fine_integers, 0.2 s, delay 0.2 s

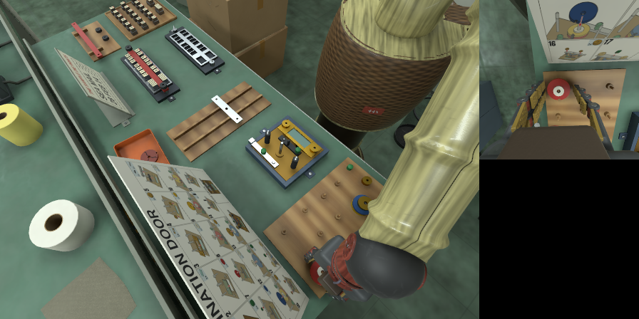R 718 -122 36, 0 0 -100, -60 -80 0, 63. Base. Camera 784 -268 635, -44 -15 -88, -24 97 -4
71769,-12159,3562,-29804,9867,48,6295,0,0,0

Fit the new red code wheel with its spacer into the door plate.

71766,-12231,3603,-29804,9867,28,1500,9,-11,4
